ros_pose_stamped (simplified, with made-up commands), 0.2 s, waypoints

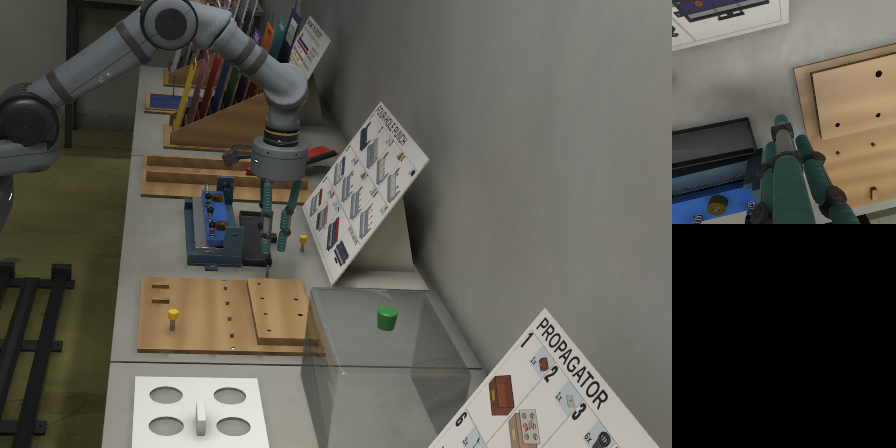R 622 125 62, 0 0 -100, 50 -87 0, 25. Base. Camera 392 -1521 742, 19 92 -35, 98 -16 12
pose: {position: {x: 0.6217, y: 0.1251, z: 0.0623}, orientation: {x: 0.966, y: 0.257, z: 0.000, w: 0.001}}
gripper: {position: 0.0255}
base: {forward: 0.0000, left: 0.0000, turn_left: 0.000}

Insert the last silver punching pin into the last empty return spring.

pose: {position: {x: 0.6210, y: 0.1246, z: 0.0578}, orientation: {x: 0.966, y: 0.260, z: -0.002, w: 0.002}}
base: {forward: 0.0001, left: 0.0008, turn_left: 0.000}
